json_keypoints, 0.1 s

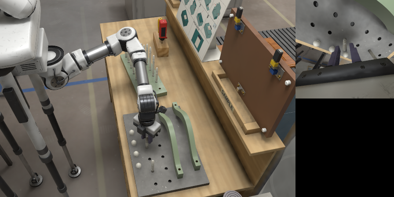R 594 -277 95, 0 0 -100, 62 -79 0, 28. Camera 448 -966 1079, 15 68 -72, 98 -21 0
{"arm": {"points": [593.9, -277.2, 215.1, 579.2, -258.3, 95.1, 608.8, -295.9, 95.1]}}

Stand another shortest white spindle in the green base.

{"arm": {"points": [593.8, -277.1, 197.1, 579.2, -258.3, 77.1, 608.8, -295.9, 77.2]}}
